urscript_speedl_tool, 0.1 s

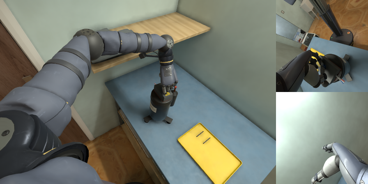R 488 -36 71, 20 6 98, 96 20 -21, 96, tips 15 -12 123, 21 106 124, 4 106 125, -13 107 122, -28 104 102. L 134 509 454, 13 97 20, -9 -19 98, 1, tips 19 -37 105, 20 -61 108, 7 -44 70, -10 -40 62, -21 -39 56. Base. Head 31 50. Camera 1598, 0 76 65, 100 0 0

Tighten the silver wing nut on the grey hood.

speedl(in_tool([0.000, 0.000, 0.000, 0.00, 0.00, 0.00]), a=5) # right
rq_move(0) # right
set_thumb([0.000, 0.000, 0.000]) # right
set_index([0.000, 0.000, 0.000]) # right
set_middle([0.000, 0.000, 0.000]) # right
set_ring([0.000, 0.000, 0.000]) # right
set_little([0.000, 0.000, 0.000]) # right
speedl(in_tool([-0.003, 0.000, -0.004, 0.17, -0.21, 0.99]), a=5) # left
rq_move(255) # left
set_thumb([-0.006, 0.024, 0.012]) # left
set_index([-0.009, -0.013, 0.006]) # left
set_middle([0.000, 0.000, -0.016]) # left
set_ring([0.001, 0.001, -0.014]) # left
set_little([0.000, 0.000, 0.000]) # left
set_base([0.000, 0.000, 0.00])
set_head([0.00, 0.00])
